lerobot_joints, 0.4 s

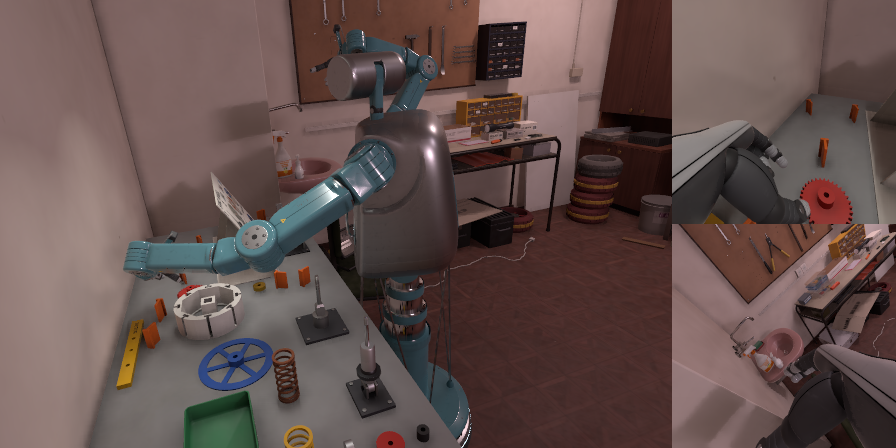R joints 47 132 14 127 -83 93 -13, 330 -432 566, 93 -9 -36, -24 -90 -38, 96, tips 15 -12 123, 21 106 124, 4 106 125. L joints 63 38 -40 46 99 -65 -15, 631 294 94, -16 -61 -78, -97 24 0, 30, tips 15 -16 124, 15 -78 125, 6 -44 74. Torso joints 298. Base. Camera -64 1157 624, 21 -90 -38, -98 -20 -7
{"right_j1.pos": 47.3, "right_j2.pos": 131.9, "right_j3.pos": 14.2, "right_j4.pos": 126.8, "right_j5.pos": -83.3, "right_j6.pos": 93.0, "right_j7.pos": -12.9, "right_grip.pos": 100, "right_thumb_x.pos": 15.0, "right_thumb_y.pos": -12.0, "right_thumb_z.pos": 123.1, "right_index_x.pos": 21.2, "right_index_y.pos": 105.6, "right_index_z.pos": 124.3, "right_middle_x.pos": 4.0, "right_middle_y.pos": 106.3, "right_middle_z.pos": 125.3, "left_j1.pos": 63.5, "left_j2.pos": 37.8, "left_j3.pos": -39.9, "left_j4.pos": 46.4, "left_j5.pos": 99.4, "left_j6.pos": -64.7, "left_j7.pos": -14.8, "left_grip.pos": 31, "left_thumb_x.pos": 15.2, "left_thumb_y.pos": -15.8, "left_thumb_z.pos": 124.0, "left_index_x.pos": 14.8, "left_index_y.pos": -78.0, "left_index_z.pos": 125.3, "left_middle_x.pos": 6.0, "left_middle_y.pos": -43.9, "left_middle_z.pos": 74.3, "t1.pos": 298.2, "forward.pos": 0.0, "left.pos": 0.0, "turn_left.pos": 0.0}

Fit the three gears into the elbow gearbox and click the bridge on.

{"right_j1.pos": 47.3, "right_j2.pos": 131.8, "right_j3.pos": 14.1, "right_j4.pos": 127.0, "right_j5.pos": -83.4, "right_j6.pos": 92.9, "right_j7.pos": -12.7, "right_grip.pos": 100, "right_thumb_x.pos": 15.0, "right_thumb_y.pos": -12.0, "right_thumb_z.pos": 123.1, "right_index_x.pos": 21.2, "right_index_y.pos": 105.6, "right_index_z.pos": 124.3, "right_middle_x.pos": 4.0, "right_middle_y.pos": 106.3, "right_middle_z.pos": 125.3, "left_j1.pos": 58.0, "left_j2.pos": 35.9, "left_j3.pos": -42.9, "left_j4.pos": 50.7, "left_j5.pos": 99.6, "left_j6.pos": -57.0, "left_j7.pos": -13.5, "left_grip.pos": 24, "left_thumb_x.pos": 15.3, "left_thumb_y.pos": -19.8, "left_thumb_z.pos": 124.5, "left_index_x.pos": 15.3, "left_index_y.pos": -74.6, "left_index_z.pos": 125.3, "left_middle_x.pos": 6.0, "left_middle_y.pos": -42.9, "left_middle_z.pos": 74.3, "t1.pos": 299.2, "forward.pos": 0.0, "left.pos": 0.0, "turn_left.pos": 0.0}
